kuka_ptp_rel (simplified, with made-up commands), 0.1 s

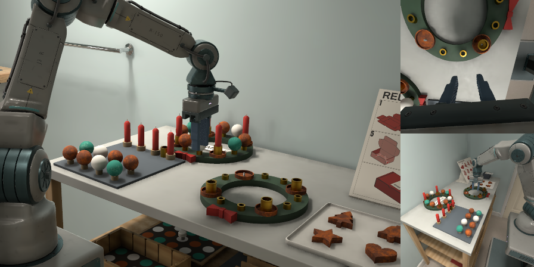R joints -34 29 -65 105 29 64 41, 505 -128 128, 1 -1 -100, -99 -13 -1, 36. Torso joints 394. Base. Camera -449 -787 491, 79 55 -28, 58 -82 3

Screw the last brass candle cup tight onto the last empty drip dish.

PTP_REL {A1 -0.24, A2 -0.39, A3 0.72, A4 -0.56, A5 -0.64, A6 0.24, A7 -2.75}
